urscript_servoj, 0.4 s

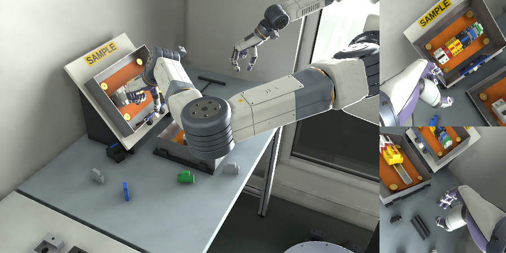R joints 93 42 -112 98 72 -36 27, 590 -125 179, 0 0 -100, 77 64 -1, 26, tips 15 26 124, 24 67 125, 7 67 125, -10 40 66, -22 39 59. L joints 65 63 -69 96 57 -58 49, 620 346 214, 2 -12 -99, -99 -15 0, 40, tips 16 -9 124, 15 -84 125, 7 -44 74, -10 -41 65, -22 -40 59. Torso joints 778. Base. Camera -140 972 837, 55 -60 -59, -73 -68 0
servoj([1.6204, 0.7371, -1.9532, 1.7164, 1.2632, -0.6196, 0.4689]) # right
rq_move(185) # right
set_thumb([0.015, 0.026, 0.124]) # right
set_index([0.024, 0.067, 0.125]) # right
set_middle([0.007, 0.067, 0.125]) # right
set_ring([-0.010, 0.040, 0.066]) # right
set_little([-0.022, 0.039, 0.059]) # right
servoj([1.1381, 1.0991, -1.2129, 1.6822, 0.9991, -1.0088, 0.8502]) # left
rq_move(149) # left
set_thumb([0.016, -0.009, 0.124]) # left
set_index([0.015, -0.084, 0.125]) # left
set_middle([0.007, -0.044, 0.074]) # left
set_ring([-0.010, -0.041, 0.065]) # left
set_little([-0.022, -0.040, 0.059]) # left
set_torso([0.778])
set_base([0.000, 0.000, 0.0000])

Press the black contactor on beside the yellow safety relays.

servoj([1.6186, 0.7353, -1.9538, 1.7127, 1.2648, -0.6180, 0.4665]) # right
set_thumb([0.014, 0.026, 0.124]) # right
set_little([-0.021, 0.039, 0.059]) # right
servoj([1.1594, 1.0033, -1.1536, 1.2035, 1.3266, -0.8874, 0.3112]) # left
rq_move(150) # left
set_thumb([0.015, -0.009, 0.124]) # left
set_middle([0.007, -0.044, 0.073]) # left
set_ring([-0.010, -0.040, 0.066]) # left
set_torso([0.779])
set_base([0.000, 0.000, -0.0001])
